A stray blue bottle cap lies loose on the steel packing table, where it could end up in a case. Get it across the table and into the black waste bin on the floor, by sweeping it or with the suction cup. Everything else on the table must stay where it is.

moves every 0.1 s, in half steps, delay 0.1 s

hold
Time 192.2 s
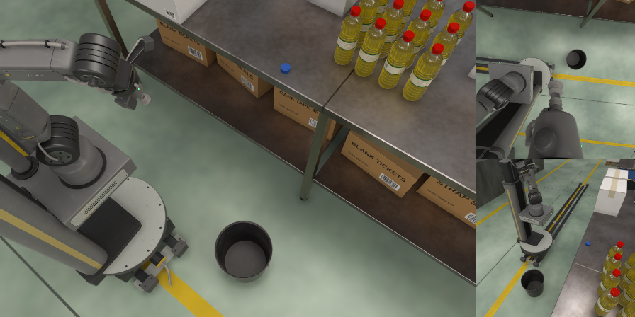C563 R440673372513595527595496468040e351650376

B500495500
B500484500
B500474500
B500474500
hold
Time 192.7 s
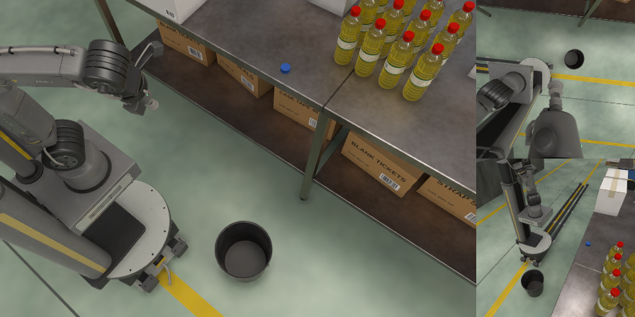C563 R448673366513595527595496468040e359650370

hold
hold
hold
hold
hold
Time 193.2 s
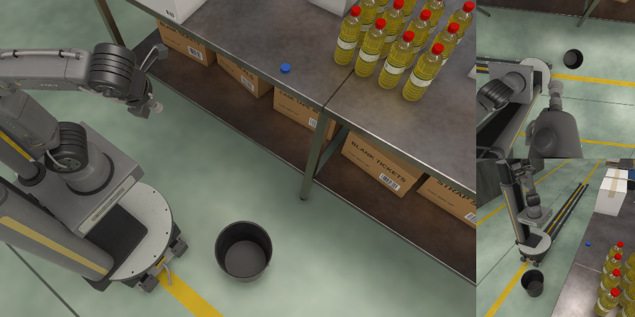C563 R448673366513595527595496468040e359650370

hold
R509506512502500500500
R521514526501500498500
R535524541500502492500
R544530553496502484500
R553534565491504480500
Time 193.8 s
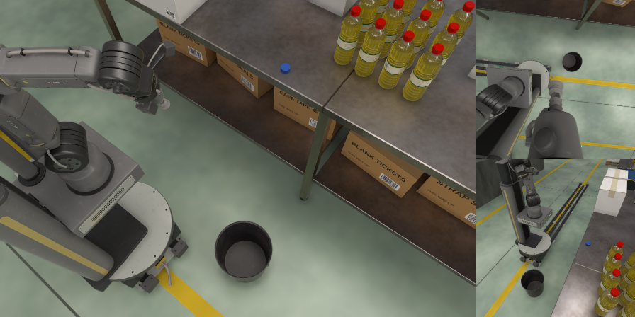C563 R453677373518594527594492467040e360650371

R557538570485506475500
R559540572483506471500
R559538572485504471500
R560540574488504476500
R560540574493504481500
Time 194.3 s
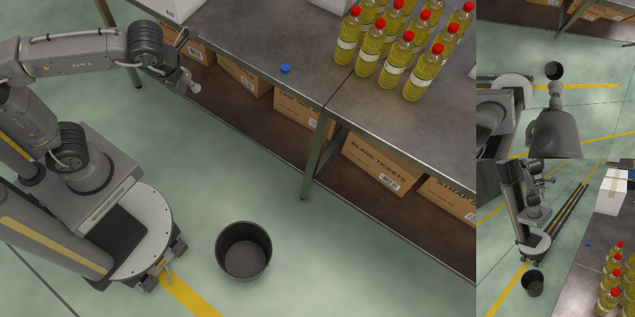C563 R470688393541590513588466466040e364650374

R562540573499502488500
R561540571505498495500
R559540572506498499500
R559540572506498499500
R560540574508498498500
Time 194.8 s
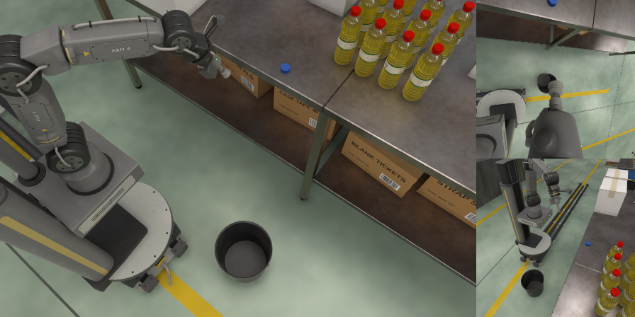C563 R487699413547587514585460465040e382652382

R561540571508500498500
R559542572504498499500
R559542572503498503500
R559542570498500515500
R558544566492500525500
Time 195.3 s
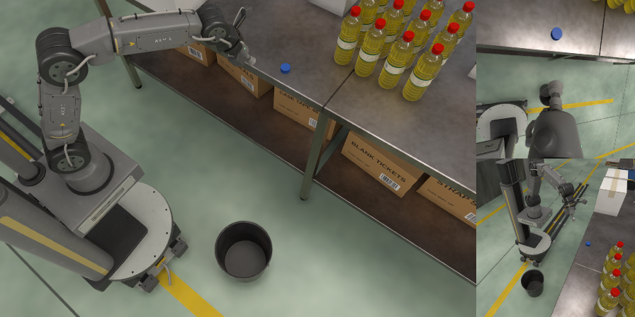C563 R503711433544588518586464465040e403661395

R552544561492500525500
R546540552495500522500
R534532539497498513500
R523524525499498504500
R509508512500500500500
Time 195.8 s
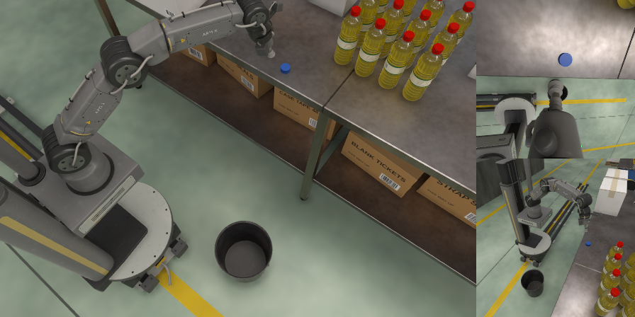C563 R516722447526596513592479467040e424682406

R505502503
hold
R500500500
R502500500
R514510497
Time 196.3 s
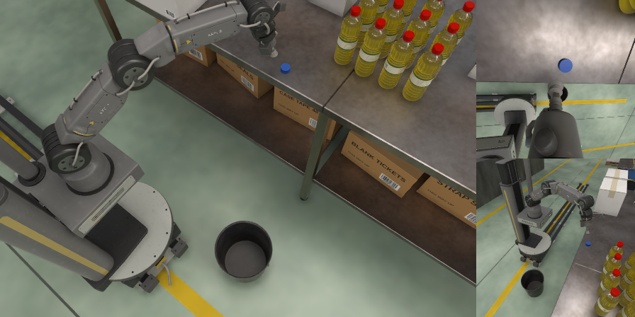C563 R517722448527596513592479467040e424683406

R528522495500500500460
R536536495
R536546497
R525542500
R513534503
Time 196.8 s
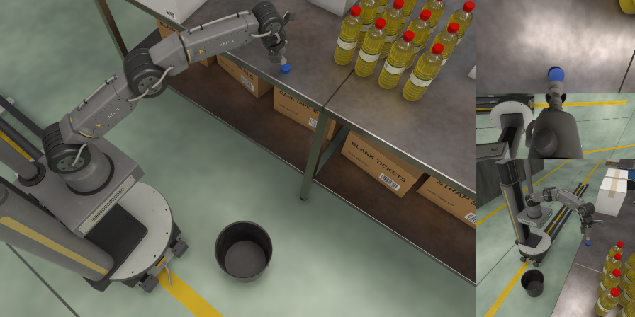C563 R525732448526596512592479467000e432693407

R507524504
R505518503
R504514501
R504514501498500500500
hold
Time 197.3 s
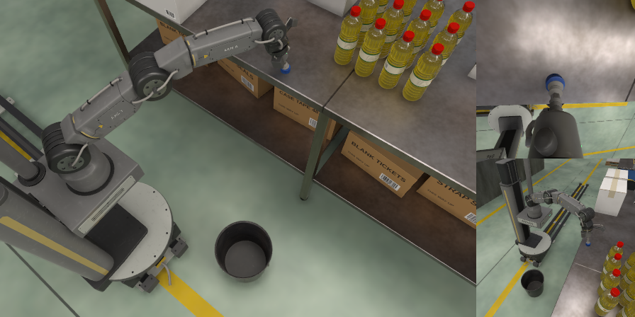C563 R526737448526596512592479467000e433697408

R500504500
hold
hold
R497492495
R493478487501500498500
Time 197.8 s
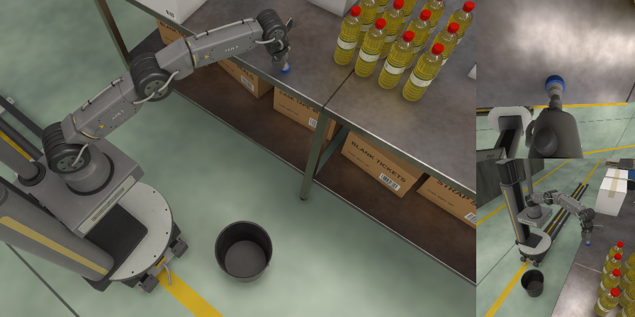C563 R526737448526596512592479467000e433696408

R488462478502502493500
R485456471502502491500
R481454466503500487500
R480458462504500484500
R482470467503502489500
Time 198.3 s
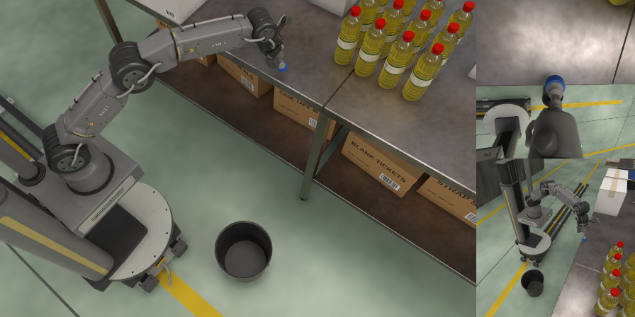C563 R522726439535592514589471466000e422678402

R488482476502502491500
R495492487
R497496497
hold
hold
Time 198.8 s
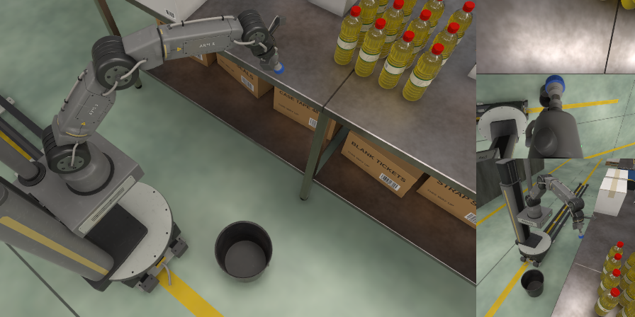C563 R520723436539591514588468465000e418673400

R494494485
R486490468500500498500
R477492450499502496500e468464469
R472502437498502492500
R470522427498502490500
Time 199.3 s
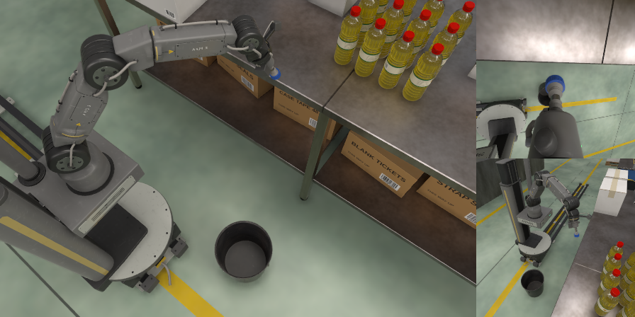C563 R515722426542590513587465465000e412666394

R471544427500504490500
R474562428501506489500
R477574434501506489500
R481582441500506494500
R485586446500506498500
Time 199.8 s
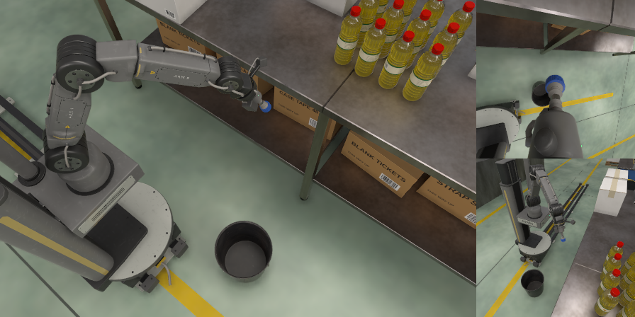C563 R508740407550586511582458460000e405661387

R485590450498508499500
R486594452498508499500
R489594455500508500500
R489594455500508500500
R489594457500508500500
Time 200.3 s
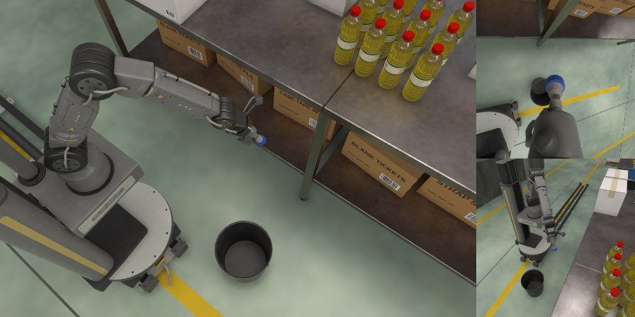C563 R504766393550586506578457455000e414666385

R489594457502510500500
R489594457502510500500
R489594457500508500500
R489594457500510500500
R489594457500510500500
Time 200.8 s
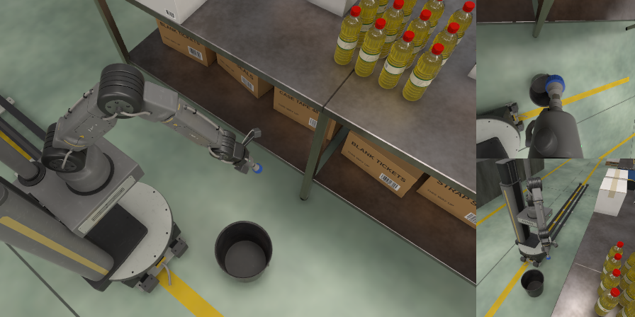C563 R501793381550587502574458448000e428678378

R490594459500508500500e546560470
R489594457500508498500e544564470
R489594457500510498500e542568469
R490594459500510500500e540572469
R490596459500508500500e536576470
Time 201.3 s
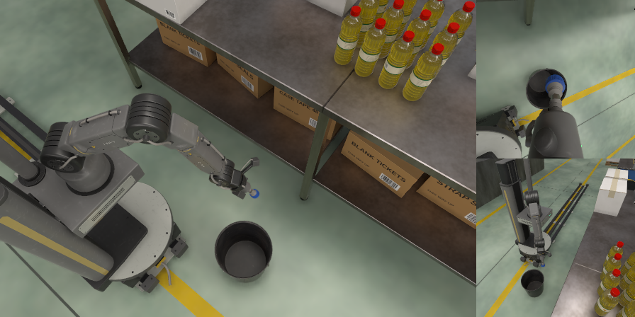C563 R498819370550587497570458442000e440696370

R490596459500506498500e530578470
R490596459500506498500
R490594459500506500500
R490594461498506500500
R490596461498506499500
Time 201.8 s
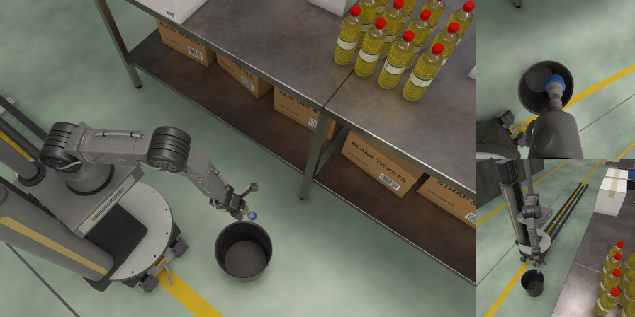C563 R496846358549587493566458438000e446720361

R490596461498504499500
R491596463496502501500
R491596463496502501500e494594491
R491596465496502499500
R492598467
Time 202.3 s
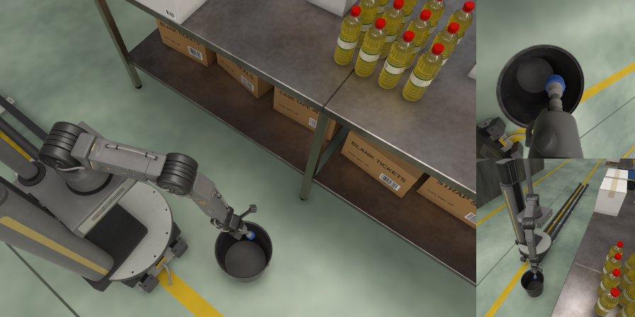C563 R493874348548587489565457437000e445747357

R492598469496502501500
R492590475
R494578483498500499500
R497560488
R498542492
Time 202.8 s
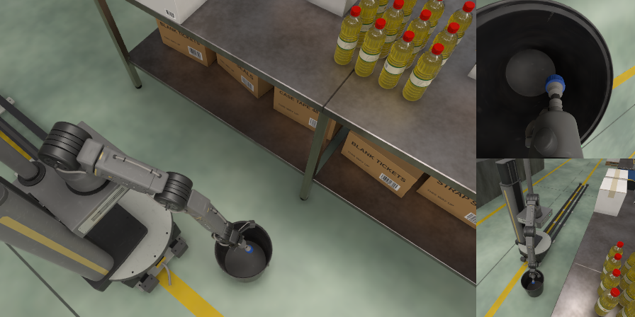C563 R492897342547587487565456438000e436773356

R499522496
hold
hold
R500498500500500500530
hold
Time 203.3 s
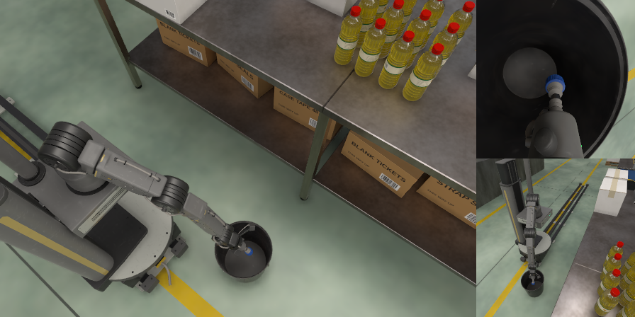C563 R491900341547587487564456438000e433777357

hold
hold
hold
hold
R500498500
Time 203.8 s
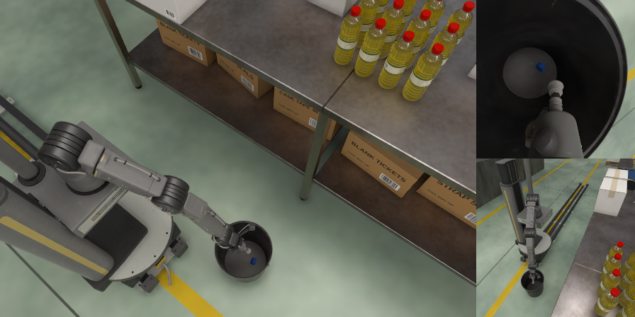C563 R491900341547587487564455438040e433777357

R500486500
R502468500
R500446500
R496428501e540412494
R490414502
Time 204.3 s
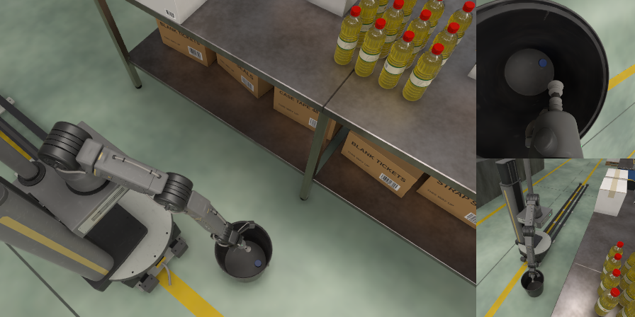C563 R491888341548587487564455438040e440762355

R483410506
R475416508
R471428507
R475448506
R481466507
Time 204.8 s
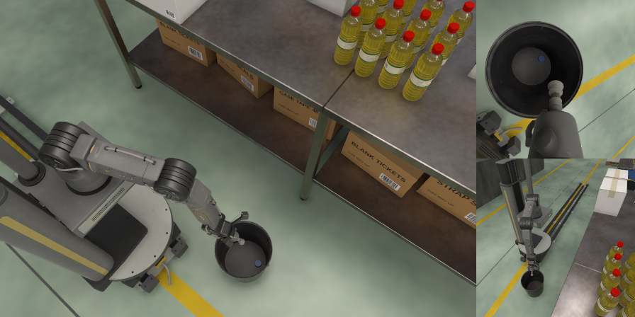C563 R485867343548587487564455438040e445738353

R488484503
R498496500
hold
R500500500
hold
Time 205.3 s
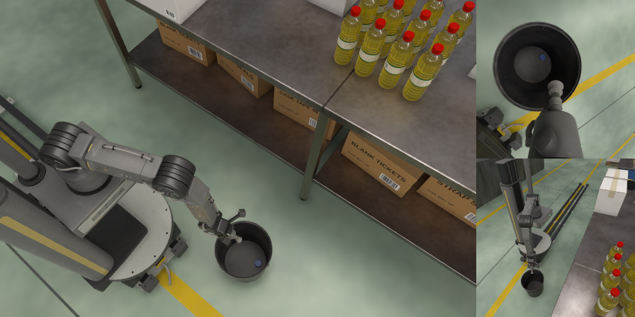C563 R483865343547587487564455438040e445735353

hold
hold
hold
hold
hold
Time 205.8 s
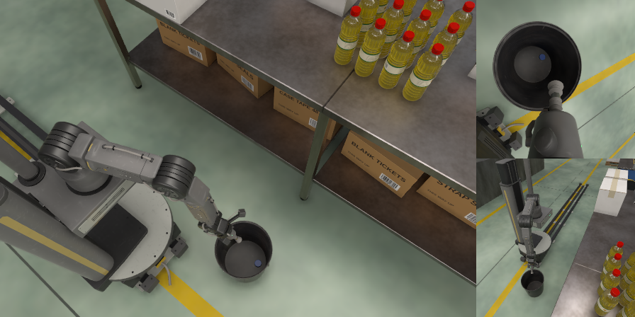C563 R483865343547587487564455438040e445735353

hold
hold
hold
hold
hold
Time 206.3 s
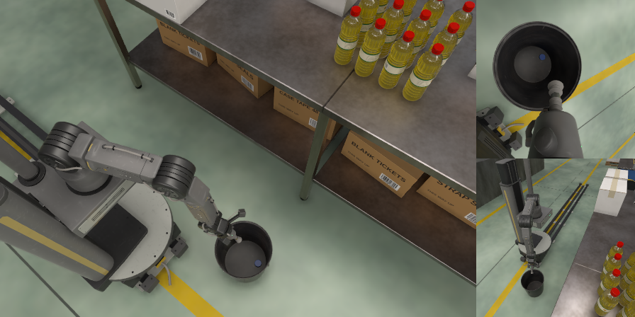C563 R483865343547587487564455438040e445735353

done
